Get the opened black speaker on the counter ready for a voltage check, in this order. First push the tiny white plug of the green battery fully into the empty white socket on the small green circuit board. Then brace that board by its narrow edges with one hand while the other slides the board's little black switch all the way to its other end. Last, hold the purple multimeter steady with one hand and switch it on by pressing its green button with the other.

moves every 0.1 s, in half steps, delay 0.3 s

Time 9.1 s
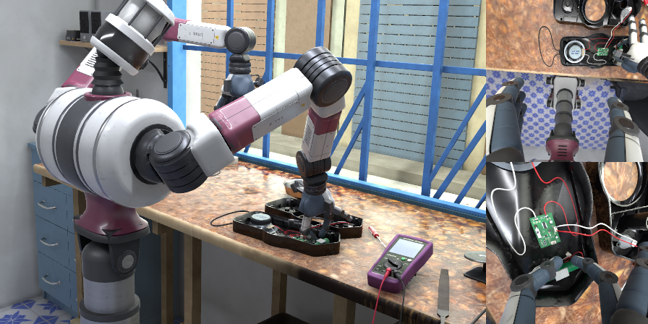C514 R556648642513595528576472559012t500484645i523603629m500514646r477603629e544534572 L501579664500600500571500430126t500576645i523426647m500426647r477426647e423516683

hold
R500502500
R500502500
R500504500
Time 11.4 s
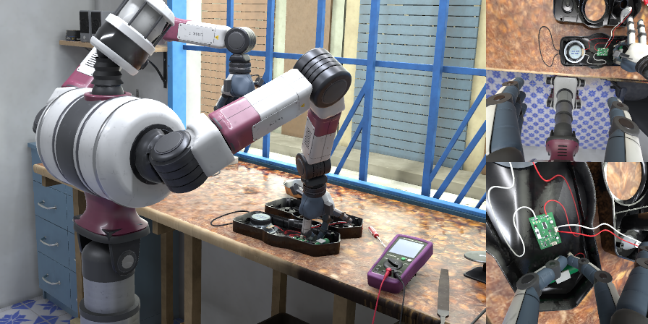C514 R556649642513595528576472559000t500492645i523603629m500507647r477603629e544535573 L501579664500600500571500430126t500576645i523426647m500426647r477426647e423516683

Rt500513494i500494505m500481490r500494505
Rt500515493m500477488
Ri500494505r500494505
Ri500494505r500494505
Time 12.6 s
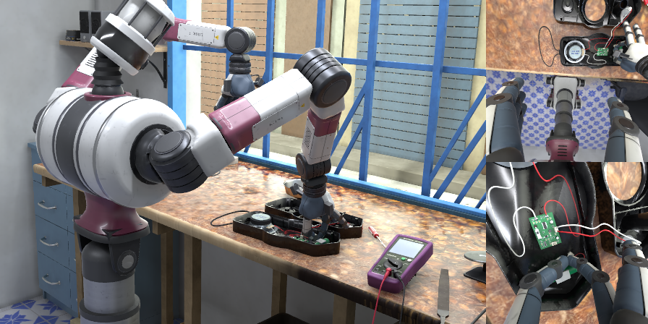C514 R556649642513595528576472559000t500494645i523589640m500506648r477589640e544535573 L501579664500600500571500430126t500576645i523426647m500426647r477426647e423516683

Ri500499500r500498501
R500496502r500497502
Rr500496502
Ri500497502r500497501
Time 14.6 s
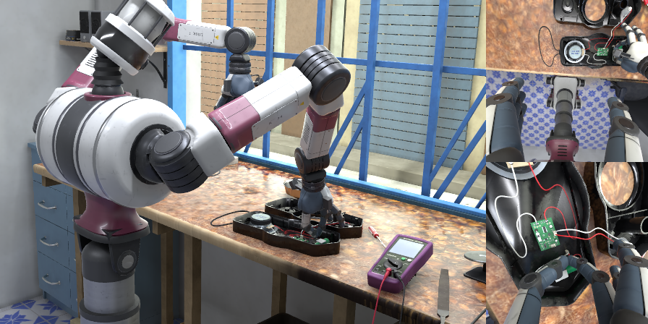C514 R555646644513595528576472559000t500494645i523578645m500506648r477578645e543533572 L501579663500600500571500430126t500576645i523426647m500426647r477426647e423516683

Rt500491500i500518489m500507499r500523485
Rt500490500i500517489m500509500
Rt500490501i500512491m500509501r500512491
Rt500495500m500504500
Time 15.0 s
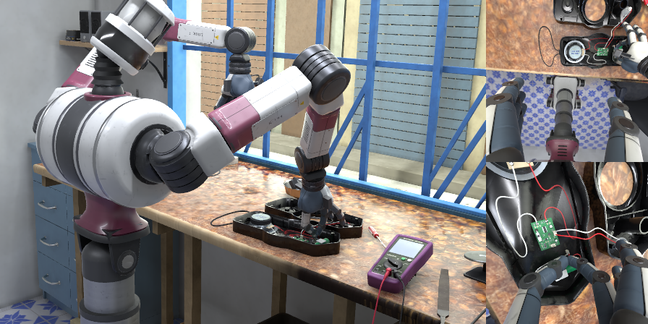C514 R555646644513595528576472559000t500493645i523584642m500506647r477583643e543533572 L501579664500600500571500430126t500576645i523426647m500426647r477426647e423516683

Rt500499500m500501500
hold
Ri500502498
hold
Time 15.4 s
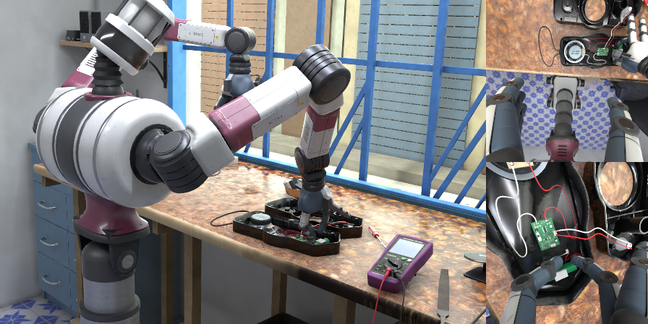C514 R555646644513595528576472559013t500483645i523601631m500514646r477602630e543533572 L501579664500600500571500430126t500576645i523426647m500426647r477426647e423516683

hold
R500500502498506502500t500502499i500501499m500497499
R500500502498512502500t500506498i500499500m500491497r500498501
R500500502496520501500t500503499i500502498m500496499r500500499
R499498504494526501500t500506498i500501499m500491497r500499501
R499496506493530503500t500498501i500504496m500504502r500504496
R499498506493532503500r500504496
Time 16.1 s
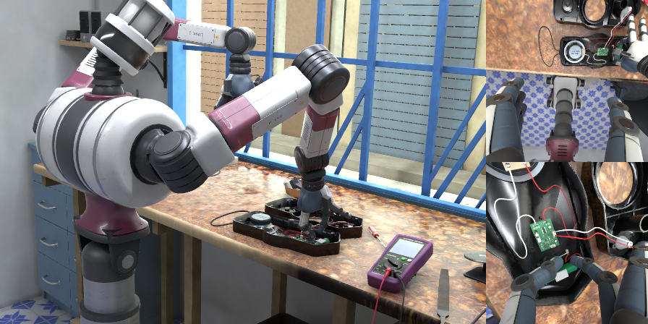C514 R555646644513595527578473556008t500486644i523599632m500511646r477601630e543533573 L501579663500600500571500430126t500576645i523426647m500426647r477426647e423516683

R499500506491532502500i500503498e488500526
R499498504491534502500r500502498
R499498504493534503500i500504496
R501500504493534503500i500503497r500502498
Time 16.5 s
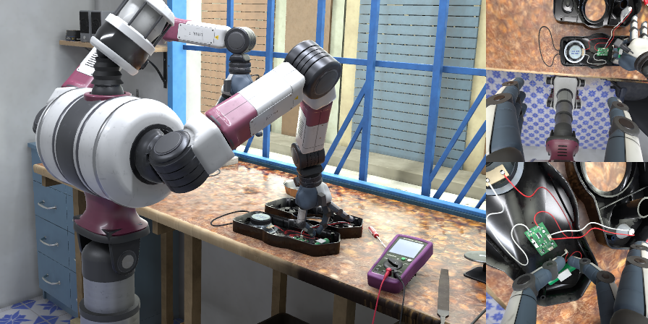C514 R555645645517597519589477539005t500487644i523598633m500510646r477599632e539531580 L501579663500600500571500430126t500576645i523426647m500426647r477426647e423516683

R501502506493532503500
R501502506495532503500
R501502506495532503500r500503498
R499502504495530503500e497512514
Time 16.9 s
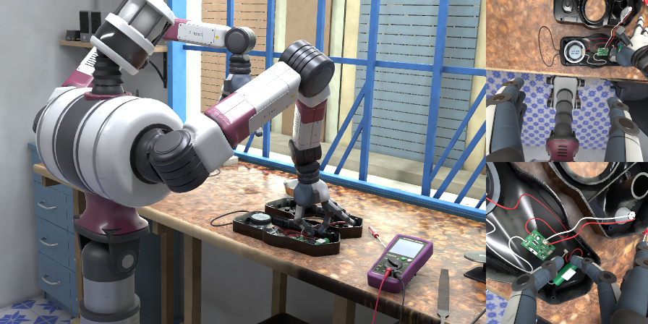C514 R555645645518598509597481516009t500486645i523601630m500512647r477598634e536532585 L501579664500600500571500430126t500576645i523426647m500426647r477426647e424516683

R499504504497526503500r500504497
R502506502497520503500r500504496
R502508502498514502500
R500510502498508500500r500503497
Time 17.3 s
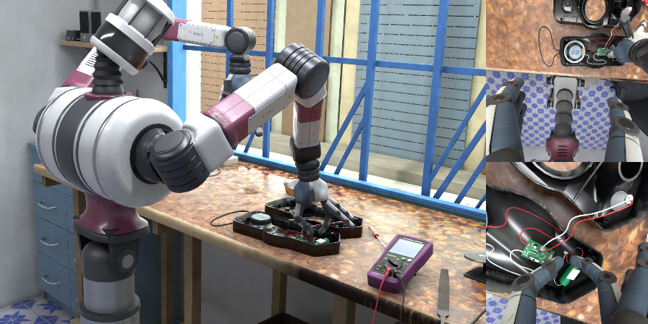C514 R555646647517599501598483493009t500486645i523602629m500512647r477598633e535533589 L501579664500600500571500430126t500576645i523426647m500426647r477426647e423516683

R500512500500506500500r500502498
R500510500
R500508498500502500500
R500506500
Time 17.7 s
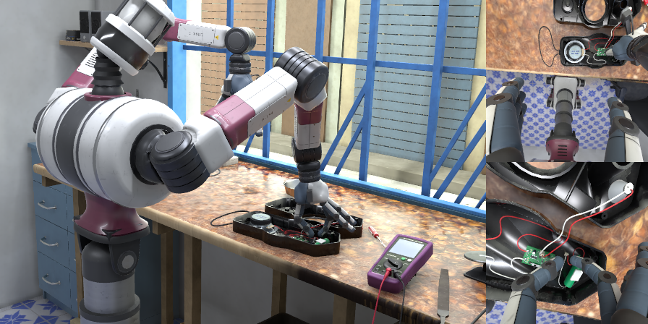C514 R555647647515599497597484482009t500486645i523602629m500512647r477599633e535536592 L501578664500600500571500430126t500576645i523426647m500426647r477426647e423516683

Rr500502498
R500502500
Rt500504500m500496500r500505495
Rm500495500
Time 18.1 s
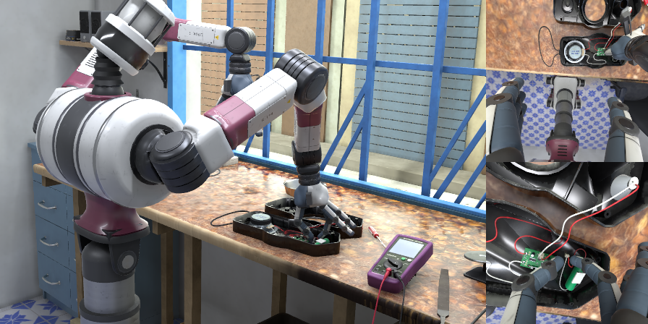C514 R555649647515599497597484480009t500486645i523602629m500512647r477598633e535537593 L501579663500600500571500430126t500576645i523426647m500426647r477426647e423516683

Rt500505500m500495500
Rt500505500m500495500
Rt500505500m500494500
Rt500505500m500494499
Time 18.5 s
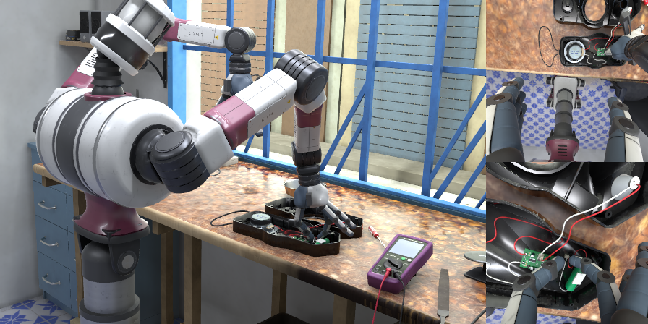C514 R555649647515599497597484480005t500488645i523602629m500510647r477597634e535537593 L501579663500600500571500430126t500576645i523426647m500426647r477426647e423516683

Rt500506500m500493499
hold
Rt500504498m500494497
Rt500510495i500497503m500485493r500503497
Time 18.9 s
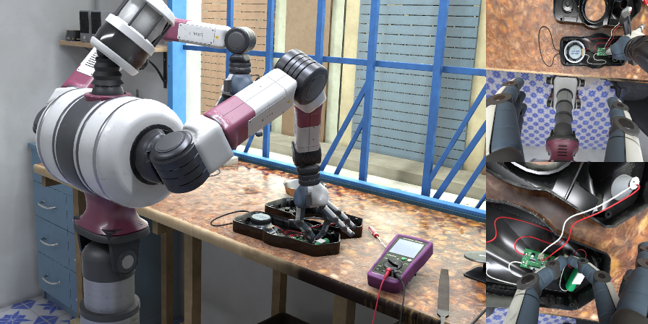C514 R555649647515599497597484480000t500491646i523602629m500507648r477598633e535537593 L501579663500600500571500430126t500576645i523426647m500426647r477426647e423516683

Rt500514493i500494505m500478489r500499500
Rt500515493m500476488r500496503
Ri500494505m500477488r500496503
Ri500494505r500497502
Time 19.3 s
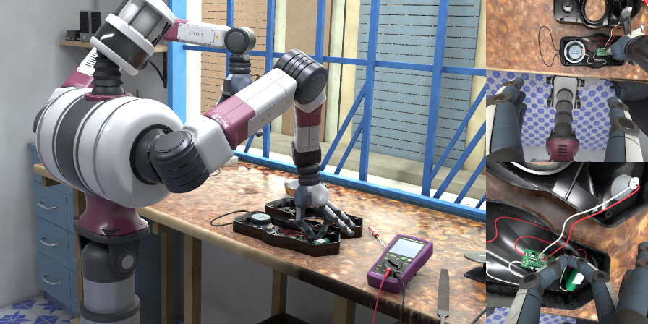C514 R555649647515599497597484480000t500493646i523602629m500506648r477598634e535537593 L501579663500600500571500430126t500576645i523426647m500426647r477426647e423516683

R500496500i500493505r500499501
R500494500i500493505
R498490500r500501499
R498488500i500495503
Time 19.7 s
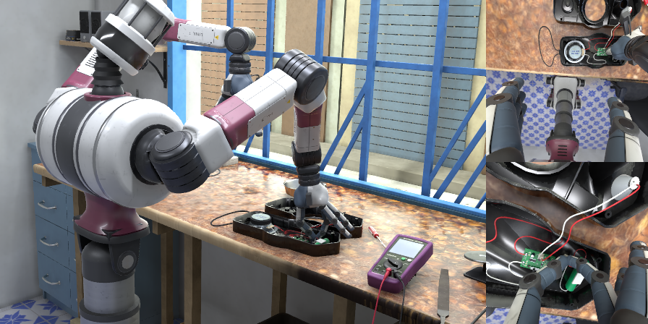C514 R555649647515599497597484480000t500493646i523595635m500505648r477590640e535537593 L501579663500600500571500430126t500576645i523426647m500426647r477426647e423516683

R498490498i500497502
R498494498i500497501r500502499
R500496500i500498501
Ri500498501
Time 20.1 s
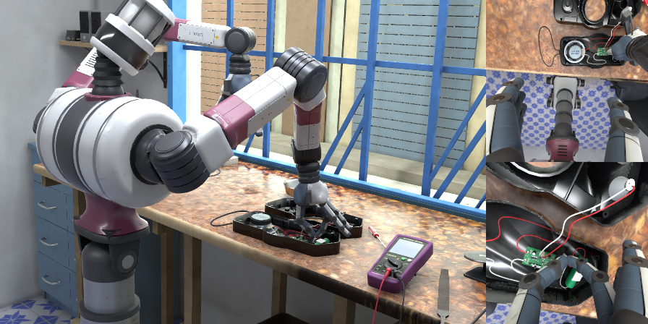C514 R555648647515599497597484480000t500493646i523589640m500505648r477588641e534535592 L501579664500600500571500430126t500576645i523426647m500426647r477426647e423516683

Ri500496502
hold
hold
R498498500500494498500i500497501
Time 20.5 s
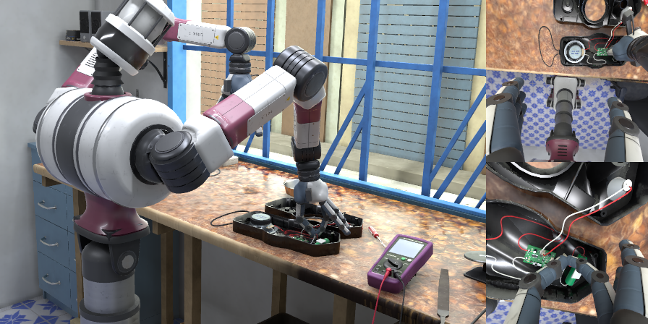C514 R555646647515599497597484480000t500493646i523585642m500505648r477588641e534535591 L501579664500600500571500430126t500576645i523426647m500426647r477426647e423516683

R498496498501486496500
R497494497501480494500i500497501
R494494499500474492500
R494494499500470490500e493484496
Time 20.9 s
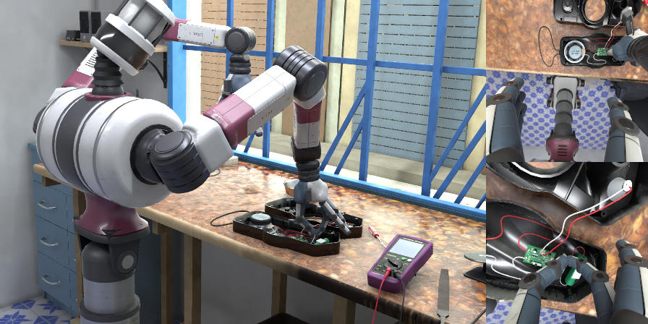C514 R555646647516599497597484482000t500493646i523581644m500505648r477588641e534534591 L501579664500600500571500430126t500576645i523426647m500426647r477426647e423516683

R497494497502468490500
R497496497502466492500
R497496497501466494500
R496498499502466498500
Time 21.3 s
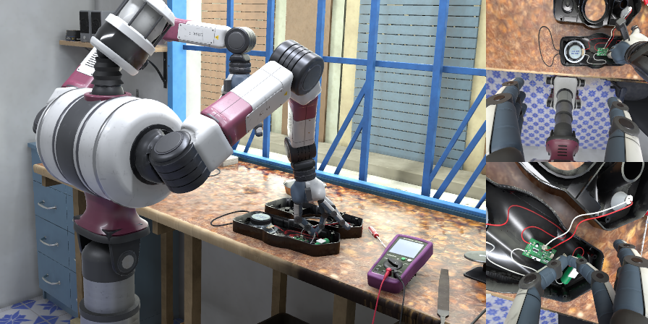C514 R554645646522598501598478500000t500493646i523578645m500505648r477588641e532531591 L501578664500600500571500430126t500576645i523426647m500426647r477426647e423516683

R498500498502466498500
R498500498502466498500
R497500497500466498500e515502477
R498498500500466498500
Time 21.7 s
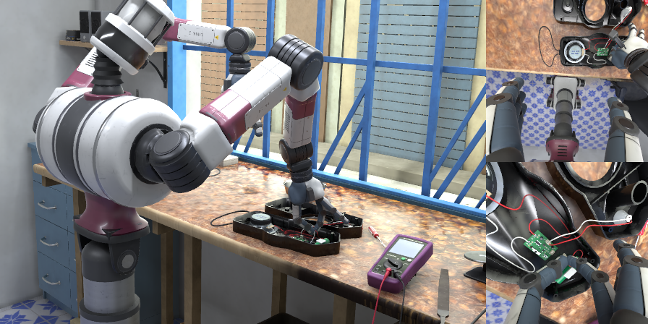C514 R553644646525597509593474525000t500493646i523578645m500505648r477588641e532528589 L501579664500600500571500430126t500576645i523426647m500426647r477426647e424516683

R498500500502466498500
R498500500502466500500
R498500498502464500500
R498500498502464498500
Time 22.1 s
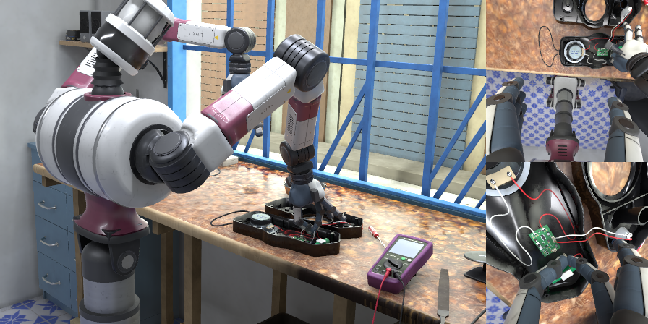C514 R553644646523596516583472548000t500493646i523578645m500505648r477588641e534528584 L501579664500600500571500430126t500576645i523426647m500426647r477426647e423516683

R497500497502466498500
R496498499500466498500
R498500500500466498500
R498500498502466498500e526518467
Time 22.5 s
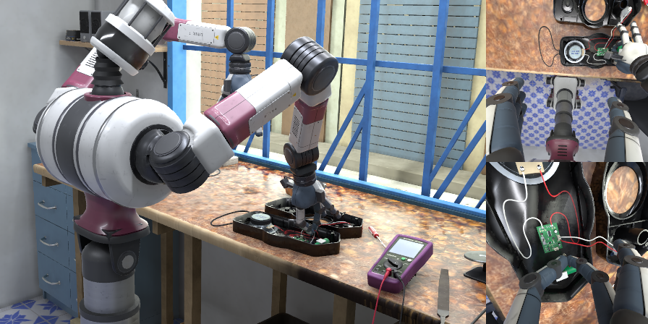C514 R552644646519596522570471565000t500493646i523578645m500505648r477588641e538529579 L501579664500600500571500430126t500576645i523426647m500426647r477426647e423516683

R498500498502466498500
R498500498502466498500
R498500500500464500500
R498500500500464500500
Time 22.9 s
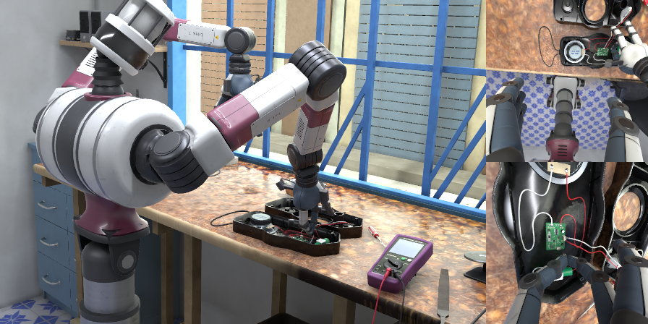C514 R551644645513595528548469582000t500493646i523578645m500505648r477588641e542532573 L501579664500600500571500430126t500576645i523426647m500426647r477426647e423516683

R498502500500466498500
R500502500498466498500
R498502502498466500500
R498504500496466499500
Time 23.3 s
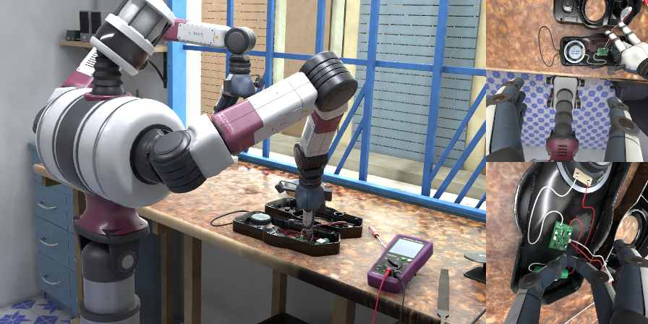C514 R551644645507595531527469591000t500493646i523578645m500505648r477588641e547537567 L501579664500600500571500430126t500576645i523426647m500426647r477426647e423516683

R498504500494466499500
R498502502494468499500e511526494
R498502502497472497500
R498502502498478498500
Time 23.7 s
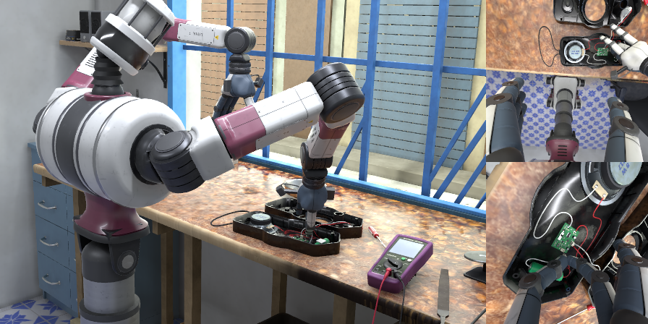C514 R550644645499595530499470595000t500493646i523578645m500505648r477588641e550542563 L501579663500600500571500430126t500576645i523426647m500426647r477426647e423516683

R500502500498484500500
R500502500498492500500
R500502500498496500500
hold
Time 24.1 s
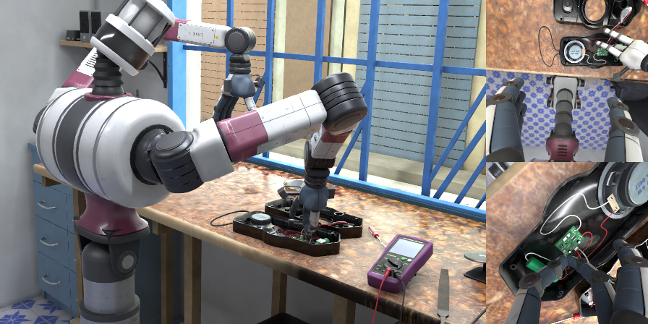C514 R550645645494596526479473594000t500493646i523578645m500505648r477588641e552546563 L501579664500600500571500430126t500576645i523426647m500426647r477426647e423516683

hold
R500500500500496502500
R500502502500490502500
R500504502502486502500
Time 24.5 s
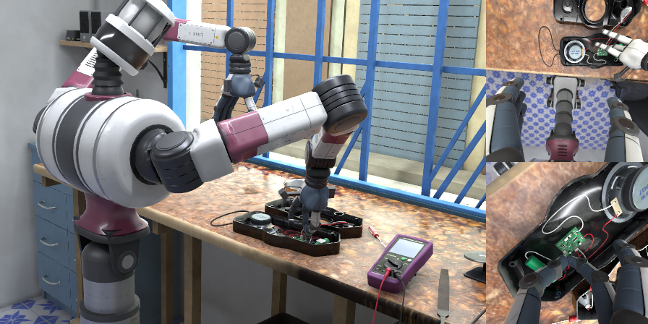C514 R550645645493597525474474593000t500493646i523578645m500505648r477588641e552547563 L501579664500600500571500430126t500576645i523426647m500426647r477426647e423516683

R499506504501484504500
R500506502500488502500
R500506502500494500500
R498506500
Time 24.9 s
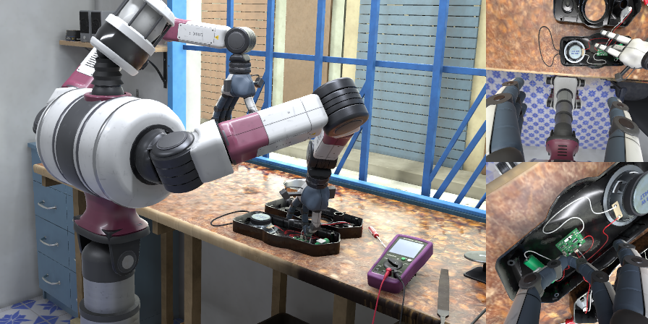C514 R550646646491597525470474592000t500493646i523578645m500505648r477588641e553549563 L501579663500600500571500430126t500576645i523426647m500426647r477426647e423516683

hold
R500504500
hold
R500502500
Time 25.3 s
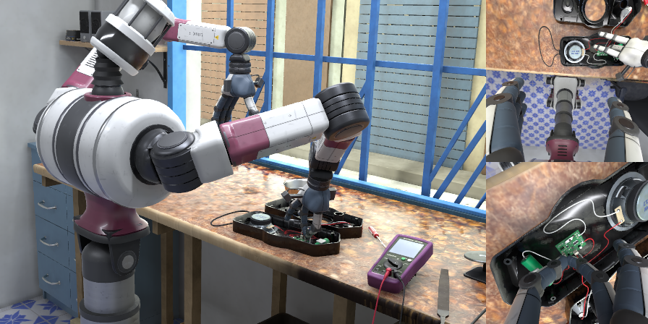C514 R549647646488596524464473589000t500493646i523578645m500505648r477588641e554551563 L501579664500600500571500430126t500576645i523426647m500426647r477426647e423516683

hold
hold
hold
hold
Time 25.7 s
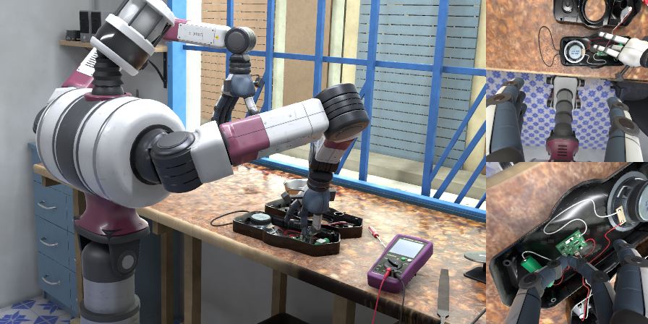C514 R549647646488596524464473589000t500493646i523578645m500505648r477588641e554551563 L501579664500600500571500430126t500576645i523426647m500426647r477426647e423516683

R500506500
R500508500
R500510500
R500512500
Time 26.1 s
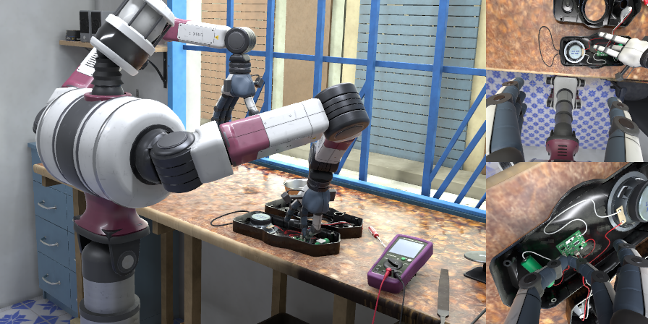C514 R549647646488596524464473589000t500493646i523578645m500505648r477588641e554551563 L501579664500600500571500430126t500576645i523426647m500426647r477426647e423516683

hold
R500510500
R500512500
hold
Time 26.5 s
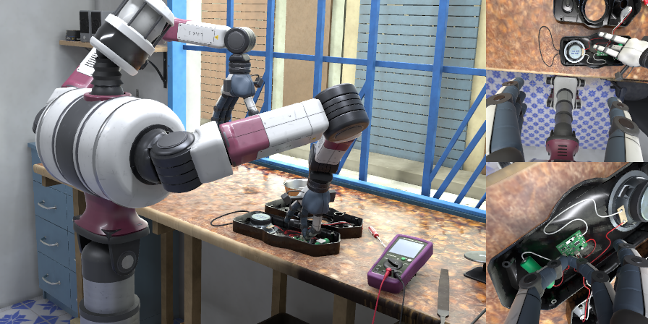C514 R549648646488596524464473589000t500494646i523578645m500505648r477588641e554552563 L501578663500600500571500430126t500576645i523426647m500426647r477426647e423516683

hold
R500508500
R500506500t500509495i500506497m500484491r500504497
Rt500500498i500516491m500497496
R500504500t500494499i500518489m500506498r500510492
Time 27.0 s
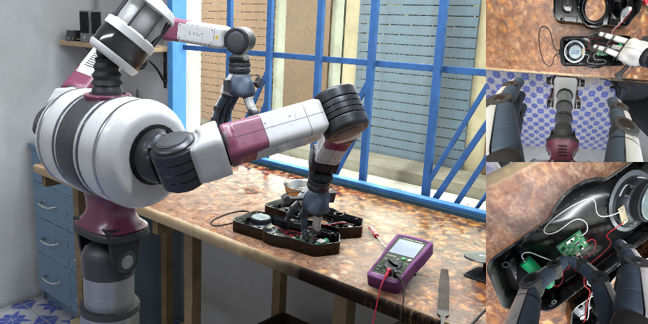C514 R549648646488596525464473589000t500494646i523578645m500505648r477588641e554552563 L501578663500600500571500430126t500576645i523426647m500426647r477426647e423516683

R500498500t500492500m500507500r500511492
R500494500t500491501i500511492m500507501
R500490500i500508494
R498484500t500498500m500501500
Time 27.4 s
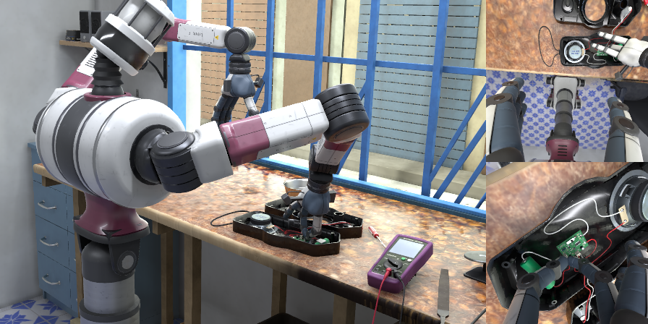C514 R549648646488596524464473589000t500492644i523593636m500509646r477591638e554552563 L501579663500600500571500430126t500576645i523426647m500426647r477426647e423516683

R498482502498500500500t500501500m500499500r500504497
R498482502496502499500r500504496
R493482503492508498500t500501500r500504496
R489480504487510495500
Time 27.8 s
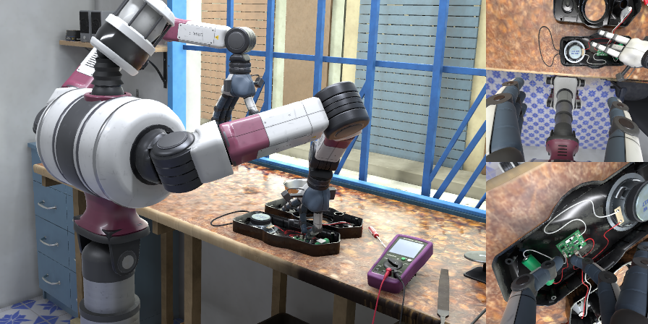C514 R549646646488596524464473589011t500485645i523602630m500513647r477598633e554551563 L501579664500600500571500430126t500576645i523426647m500426647r477426647e423516683

R486480507483514492500
R484482509479516491500
R484484507479516493500
R484486507481516494500
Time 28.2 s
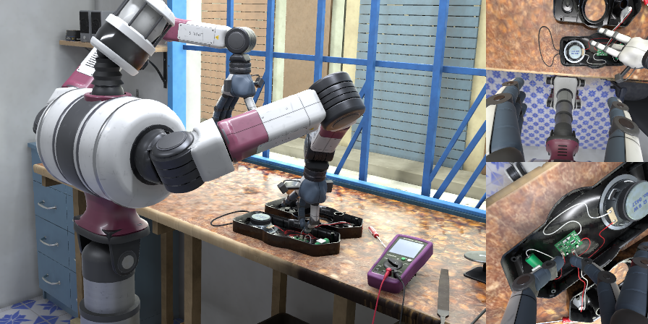C514 R548642646492598517469481593008t500486645i523603629m500512647r477602629e551546566 L501579663500600500571500430126t500576645i523426647m500426647r477426647e423516683

R489488506485512495500
R491492502489508495500
R496496501
R498498502498502500500
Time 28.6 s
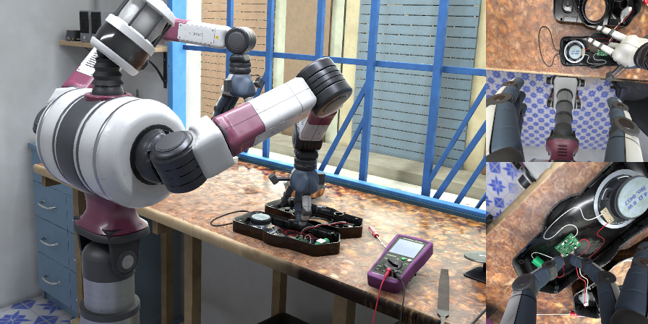C514 R544638648498600504479496598008t500486645i523603629m500512647r477602629e546540576 L501579663500600500571500430126t500576645i523426647m500426647r477426647e423516683

hold
hold
hold
Rt500497501i500499501m500503501r500499501
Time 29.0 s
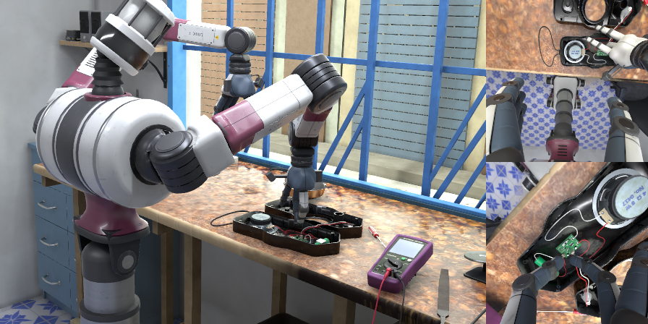C514 R543637648500600500482500598008t500486645i523603629m500512647r477602629e543539580 L501579664500600500571500430126t500576645i523426647m500426647r477426647e423516683

Rt500482505i500492506m500518504r500492506
Rt500463506i500483512m500539505r500482513
Rt500447501i500478514m500547501r500476515
Rt500456497i500479512m500545496r500479512
Rt500470494i500486506m500529494
Rt500483495i500493503
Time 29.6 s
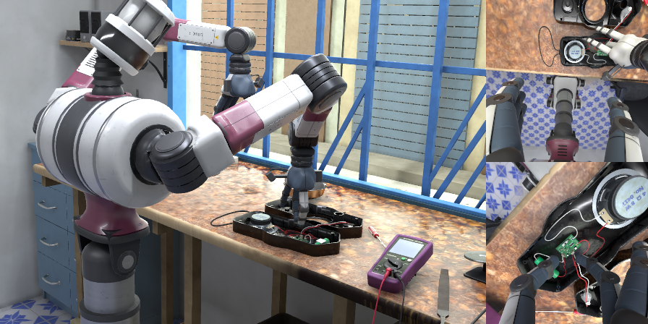C514 R543637648499600500482500598039t500472649i523595635m500529651r477595635e543539580 L501579664500600500571500430126t500576645i523426647m500426647r477426647e423516683

Rm500505498
Rt500495498
Le502510511
Le506528528
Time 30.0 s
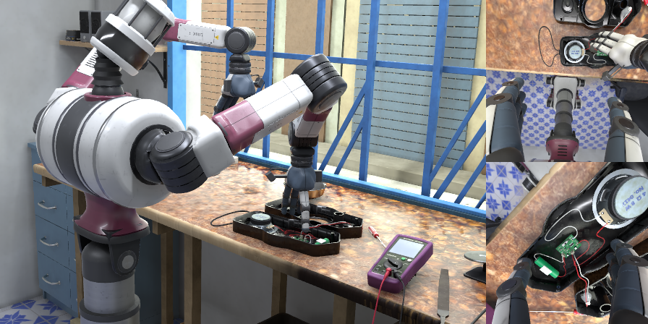C514 R543637648499600500482500598125t500429647i523574646m500572647r477575646e543539580 L501579664500600500571500430126t500576645i523426647m500426647r477426647e423516683

Le510542537
Le514550540
Re505506497 Le517554536
R500500498500504500500t500506500i500493500m500494500r500493500 L500504498500500498500e514546528
